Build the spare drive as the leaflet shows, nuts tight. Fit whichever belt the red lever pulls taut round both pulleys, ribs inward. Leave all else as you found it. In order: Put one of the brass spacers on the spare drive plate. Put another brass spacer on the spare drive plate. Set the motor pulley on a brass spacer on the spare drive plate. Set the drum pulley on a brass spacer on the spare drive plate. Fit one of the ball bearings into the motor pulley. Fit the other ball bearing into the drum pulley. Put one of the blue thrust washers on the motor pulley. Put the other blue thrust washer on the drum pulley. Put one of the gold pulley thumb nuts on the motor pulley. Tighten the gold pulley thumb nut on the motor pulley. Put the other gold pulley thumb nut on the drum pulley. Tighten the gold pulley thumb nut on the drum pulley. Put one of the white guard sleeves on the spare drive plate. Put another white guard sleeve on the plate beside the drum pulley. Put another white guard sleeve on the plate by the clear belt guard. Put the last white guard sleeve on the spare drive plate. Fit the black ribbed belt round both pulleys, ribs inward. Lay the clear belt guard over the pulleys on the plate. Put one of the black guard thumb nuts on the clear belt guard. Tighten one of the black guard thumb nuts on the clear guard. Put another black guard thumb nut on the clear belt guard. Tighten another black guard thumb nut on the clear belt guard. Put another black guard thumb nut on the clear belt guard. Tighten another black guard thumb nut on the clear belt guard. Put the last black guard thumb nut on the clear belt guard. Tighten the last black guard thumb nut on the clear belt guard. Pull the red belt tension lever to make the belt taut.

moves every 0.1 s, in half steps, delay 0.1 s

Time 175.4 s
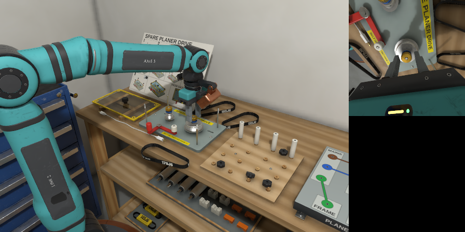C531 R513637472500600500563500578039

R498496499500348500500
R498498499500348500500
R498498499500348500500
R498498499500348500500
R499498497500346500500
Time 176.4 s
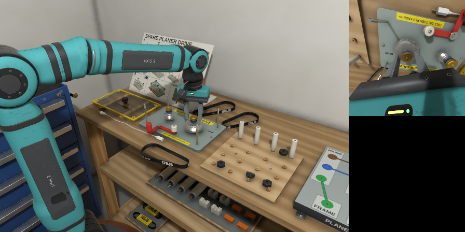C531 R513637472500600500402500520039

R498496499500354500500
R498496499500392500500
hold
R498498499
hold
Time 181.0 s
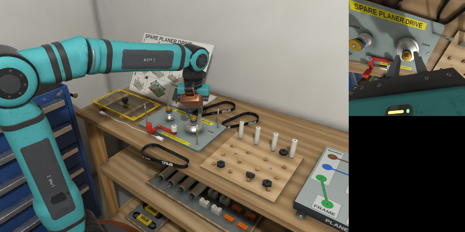C531 R513633472500600500597500478035

R510396494500478500500
R525414489500452500500
R539442483500426500500
R551472479500402500500
R558486476500388500500
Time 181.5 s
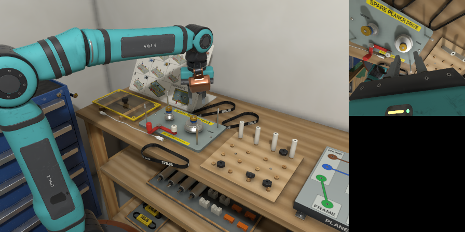C531 R517619471500600500600500504035

R563494474500380500500
R564496472500378500500
R566498473498376499500
R566498473498376499500
R566496473501374498500
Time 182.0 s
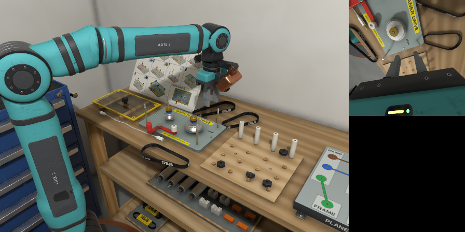C531 R531618466500600500560501580035

R564498472500374500500
R564498472500374500500
R564498472500376500500
R566498473501376498500
R563496474501378498500
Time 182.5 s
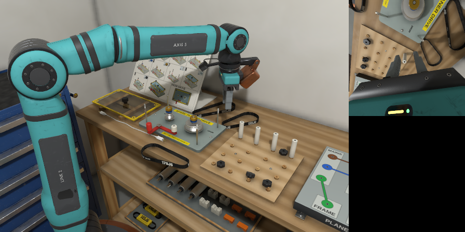C531 R544618461500600500481500598035

R558498476501386498500
R550500478500400500500
R537514484500426500500
R524532491500452500500
R510544494
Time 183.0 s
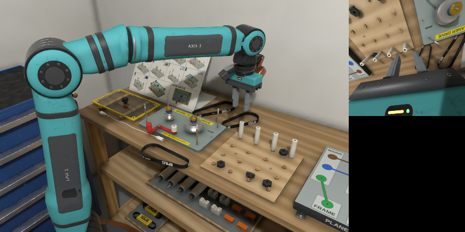C531 R554619457500600500429500570035

R502548497
R499536497498496499500
hold
hold
hold
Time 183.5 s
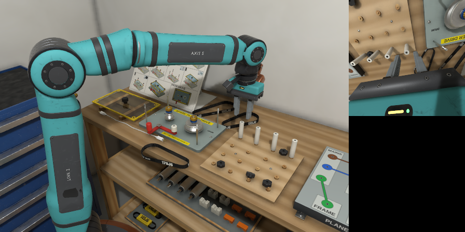C531 R555627457500600499424500564035

hold
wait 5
R498512499501500498495
R498528499
R497544498
R497550498
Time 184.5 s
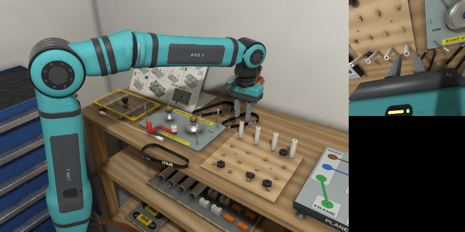C531 R555629457501600500424501564030

R497548498
R498542499
R498528499
hold
hold
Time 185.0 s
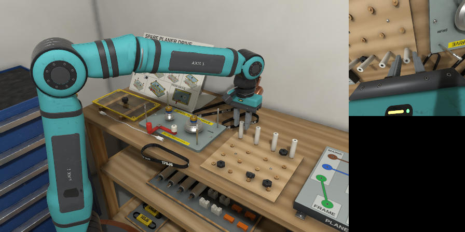C531 R555638457501600500424501564030

hold
hold
R498498499502500501470
hold
hold
hold
